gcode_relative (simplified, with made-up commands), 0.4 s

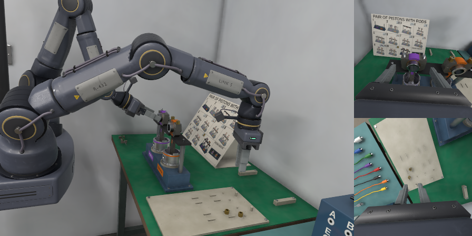R 642 -325 163, 0 0 -100, 35 94 0, 27. L 493 85 211, 91 -3 -42, -3 -100 0, 92. Base. Camera 152 -910 484, 40 88 -25, 92 -38 10

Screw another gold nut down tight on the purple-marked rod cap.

T1 G91 G1 X8.7 Y-21.8 Z-84.9 A-0.1 B-0.1 C23.4 S26.8
